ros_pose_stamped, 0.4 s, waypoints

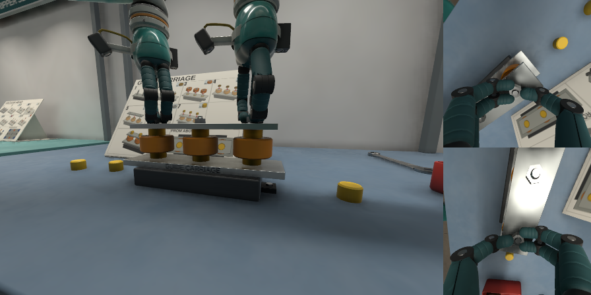R 423 45 99, 0 -1 -100, 97 26 0, 8, tips 0 -14 128, 12 11 129, -12 10 129. L 428 217 100, 0 -1 -100, 71 71 -1, 7, tips 0 13 128, 12 -12 130, -12 -11 129. Base. Camera 182 25 99, 95 27 -14, 27 -96 0
right_pose: {position: {x: 0.4227, y: 0.0454, z: 0.0992}, orientation: {x: 0.609, y: 0.793, z: -0.003, w: 0.002}}
right_gripper: {position: 0.0076}
right_thumb: {thumb_x: 0.0000, thumb_y: -0.0138, thumb_z: 0.1282}
right_index: {index_x: 0.0115, index_y: 0.0114, index_z: 0.1291}
right_middle: {middle_x: -0.0115, middle_y: 0.0102, middle_z: 0.1289}
left_pose: {position: {x: 0.4277, y: 0.2173, z: 0.0997}, orientation: {x: 0.384, y: 0.923, z: -0.004, w: 0.003}}
left_gripper: {position: 0.0073}
left_thumb: {thumb_x: 0.0000, thumb_y: 0.0130, thumb_z: 0.1277}
left_index: {index_x: 0.0115, index_y: -0.0118, index_z: 0.1296}
left_middle: {middle_x: -0.0115, middle_y: -0.0110, middle_z: 0.1293}
base: {forward: 0.0000, left: 0.0000, turn_left: 0.000}

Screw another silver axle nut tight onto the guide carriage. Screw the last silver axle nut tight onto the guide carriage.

right_pose: {position: {x: 0.4245, y: 0.0463, z: 0.1003}, orientation: {x: 0.890, y: 0.456, z: -0.003, w: 0.002}}
right_gripper: {position: 0.0000}
right_thumb: {thumb_x: 0.0000, thumb_y: -0.0037, thumb_z: 0.1231}
right_index: {index_x: 0.0115, index_y: 0.0041, index_z: 0.1261}
right_middle: {middle_x: -0.0115, middle_y: 0.0027, middle_z: 0.1260}
left_pose: {position: {x: 0.4280, y: 0.2163, z: 0.1008}, orientation: {x: 0.746, y: 0.666, z: 0.000, w: 0.007}}
left_gripper: {position: 0.0000}
left_thumb: {thumb_x: 0.0000, thumb_y: 0.0041, thumb_z: 0.1229}
left_index: {index_x: 0.0115, index_y: -0.0023, index_z: 0.1256}
left_middle: {middle_x: -0.0115, middle_y: -0.0028, middle_z: 0.1255}
